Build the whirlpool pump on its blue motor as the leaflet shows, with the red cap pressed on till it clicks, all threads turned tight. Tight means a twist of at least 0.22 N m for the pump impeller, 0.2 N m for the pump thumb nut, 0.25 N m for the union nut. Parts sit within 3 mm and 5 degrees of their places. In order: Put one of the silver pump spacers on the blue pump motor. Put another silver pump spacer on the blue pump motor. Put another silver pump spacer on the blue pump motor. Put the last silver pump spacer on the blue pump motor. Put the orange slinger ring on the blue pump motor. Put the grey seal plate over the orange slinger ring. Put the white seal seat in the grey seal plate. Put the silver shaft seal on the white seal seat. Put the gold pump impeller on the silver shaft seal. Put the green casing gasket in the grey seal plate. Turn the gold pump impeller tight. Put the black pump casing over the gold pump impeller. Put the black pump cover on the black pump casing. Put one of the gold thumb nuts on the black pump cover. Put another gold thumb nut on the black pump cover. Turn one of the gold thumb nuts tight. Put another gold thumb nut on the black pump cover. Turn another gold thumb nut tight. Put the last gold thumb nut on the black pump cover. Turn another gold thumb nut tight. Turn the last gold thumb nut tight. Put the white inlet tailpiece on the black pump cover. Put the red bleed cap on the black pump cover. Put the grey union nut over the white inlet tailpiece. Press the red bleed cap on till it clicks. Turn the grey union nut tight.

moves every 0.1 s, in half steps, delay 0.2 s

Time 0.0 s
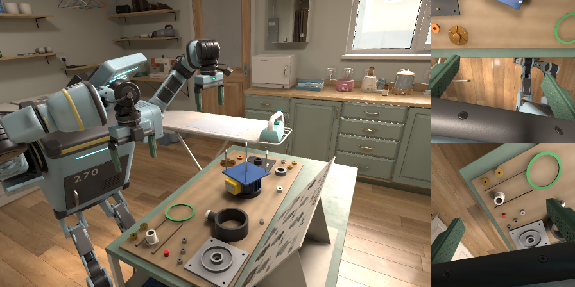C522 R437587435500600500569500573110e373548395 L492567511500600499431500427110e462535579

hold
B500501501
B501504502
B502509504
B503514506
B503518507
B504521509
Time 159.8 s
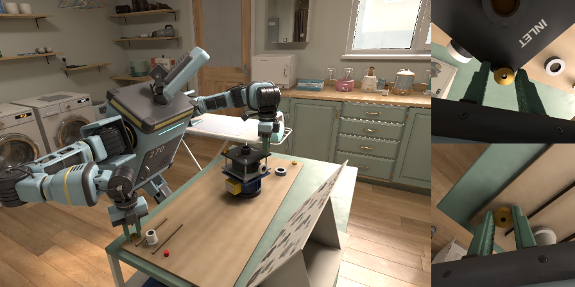C522 R427650424500600500587500550024e350594420 L545606488500600500513500599034e528568561

L500500500500386498500
L500500500500384500500e496492504
L500500500498382500500
L500500500500382498500
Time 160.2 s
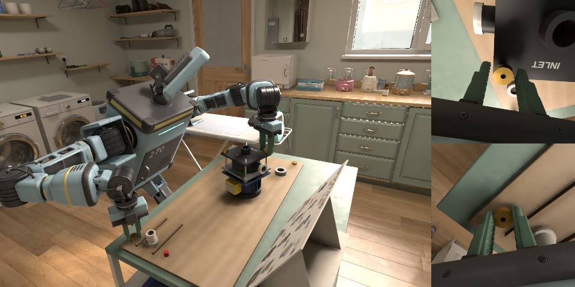C522 R427650424500600500587500550024e350594420 L545606488500600500433500574034e527566562

L500502500500382498500e496490500
L500500500500382498500
L500498500500382500500e494488503
L500500500498382500500
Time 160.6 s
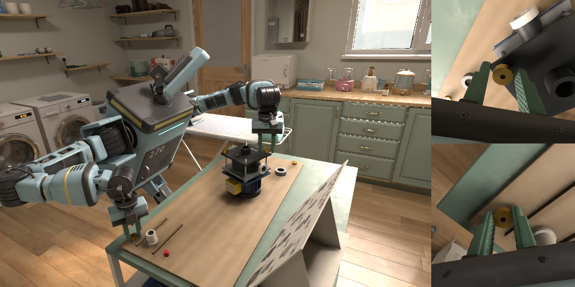C522 R427650424500600500587500550024e350594420 L545606488500600500400500494034e526564562

L502500500498382498500
L500500500500382498500e494488501
L500500500500382500500
L500498500498382500500e494484501
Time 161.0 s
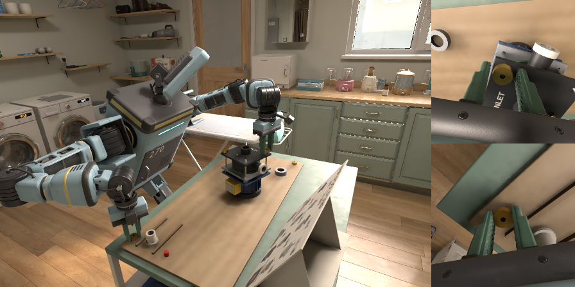C522 R427650424500600500587500550024e350594420 L545606488500600500443500418034e526561562

L500500500500384498500
L500500500500384498500
L500500500498382498500e496488500
L500500500498382498500
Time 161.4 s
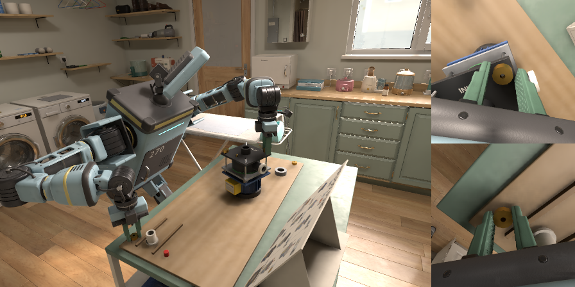C522 R427650424500600500587500550024e350594420 L545606488500600500528500404034e524559562

L500500500500382500500e490486499
L500500500500382500477
L500498500500414498500
L500500500500464498500
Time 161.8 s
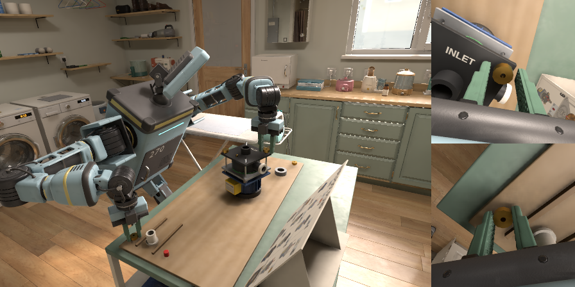C522 R427650424500600500587500550024e350594420 L545606488500600500593500463034e523556561

L500500500500524500500e500500502
L500500500500580500500
L500500500500610502500e506510503
L500500500500616502500
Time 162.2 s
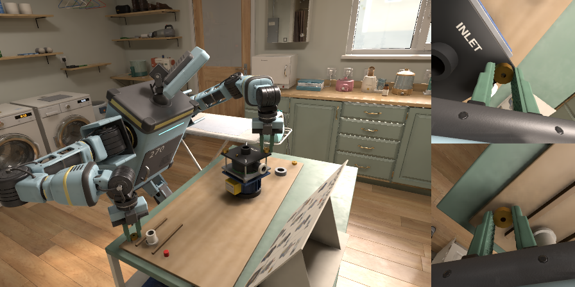C522 R427650424500600500587500550024e350594420 L545606488500600500596500472023e523556562

L500500500500616502500
L502500500502618502500e506516499
L502500500502618502500
L502500500502618502500e504512498
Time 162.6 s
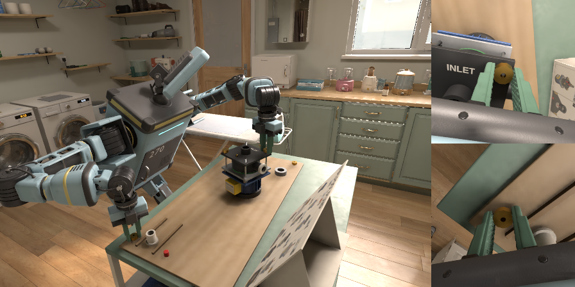C522 R427650424500600500587500550024e350594420 L545606488501600499539499408023e525559562

L502500500502618502500
L502500500502618502500e502508496
L502500498502618502500
L502500498502618500500
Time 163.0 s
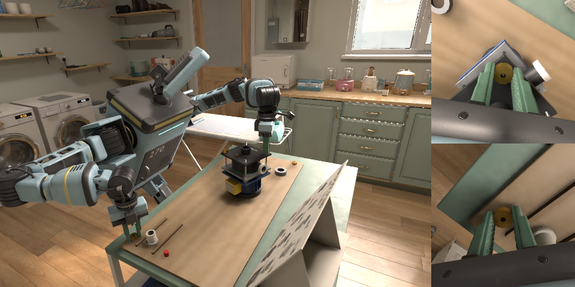C522 R427650424500600500587500550024e350594420 L545606488500600500452500412023e526562562

L502500498500618500500e504510498
L500500498500618502500
L500500498500618502500e502508498
L500500498500616502500
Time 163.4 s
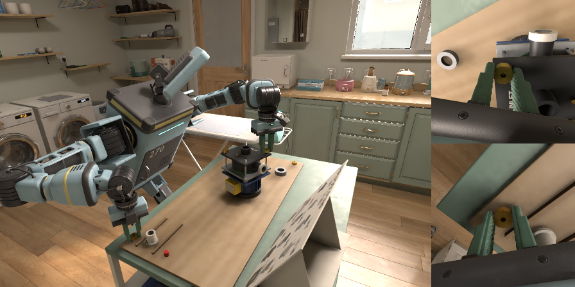C522 R427650424500600500587500550024e350594420 L545606489500600500401500483023e527564562

L500500498500618502500
L500500498502618502500e500506496
L498500498502616502500
L498500498502614502500
